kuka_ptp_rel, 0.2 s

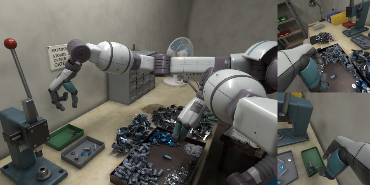R joints 117 35 -62 59 60 -84 26, 987 -341 914, -21 2 -98, 97 -13 -21, 18, tips 21 31 153, 23 85 155, 9 54 93. L joints 129 19 -94 130 62 -113 157, 576 -68 869, 18 -21 -96, -70 -72 2, 19, tips 24 -30 134, 25 -85 135, 8 -54 93. Torso joints 285. Camera 882 465 1290, -25 -89 -38, -97 26 3

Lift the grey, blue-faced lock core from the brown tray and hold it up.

R: PTP_REL {A1 -2.34, A2 0.81, A3 -0.26, A4 1.46, A5 -0.43, A6 1.81, A7 0.91}
R: GRIP(18.6)
L: PTP_REL {A1 1.49, A2 -0.39, A3 -5.05, A4 -1.23, A5 -0.40, A6 4.46, A7 1.83}
L: GRIP(17.4)
L: SET_thumb({thumb_x 0.0, thumb_y -1.1, thumb_z -0.5})
